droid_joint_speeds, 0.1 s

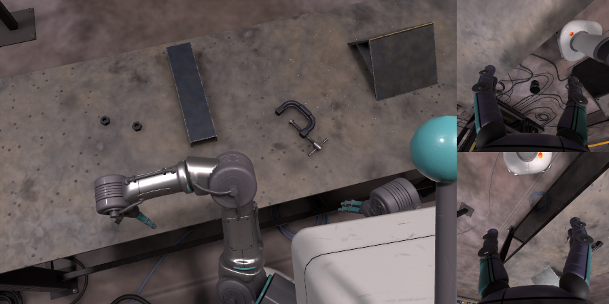R joints 152 -3 53 87 -22 -74 -33, 275 25 215, 0 0 -100, 0 100 0, 83, tips 0 -50 96, 8 49 97, -8 49 97. L joints 137 20 -114 106 48 -82 -42, 26 466 198, 0 0 -100, 0 -100 0, 83, tips 0 50 96, 8 -49 97, -8 -49 97. Torso joints 249. Camera -14 187 1051, 30 19 -93, 51 -86 -1

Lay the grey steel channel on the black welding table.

[0.02, 0.03, 0.01, 0.06, -0.01, 0.02, 0.02, 0.00, 0.000, 0.000, 0.000, 0.000, 0.000, 0.000, 0.000, 0.000, 0.000, 0.00, 0.00, -0.02, 0.02, 0.00, -0.01, -0.03, 0.00, 0.000, 0.000, 0.000, 0.000, 0.000, 0.000, 0.000, 0.000, 0.000, -0.091]
